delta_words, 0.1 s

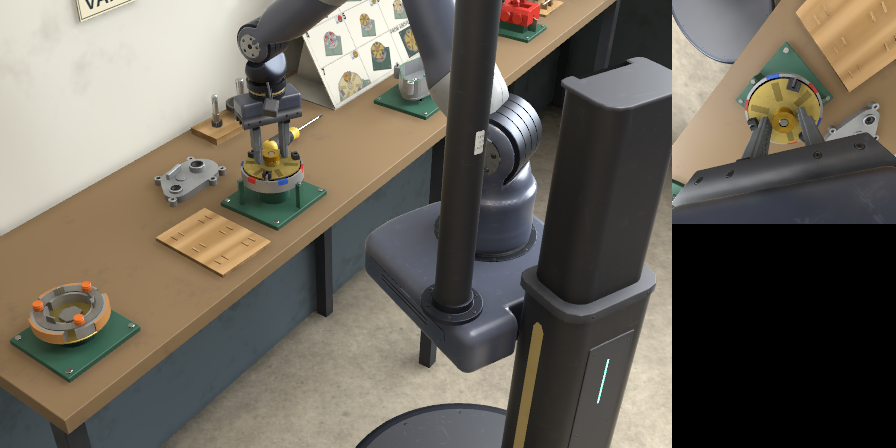R -128 790 1331, 0 100 0, -90 0 -43, 39. Base. Camera 894, -1 58 81, 100 1 0

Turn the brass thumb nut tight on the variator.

R right 0 ccw 16
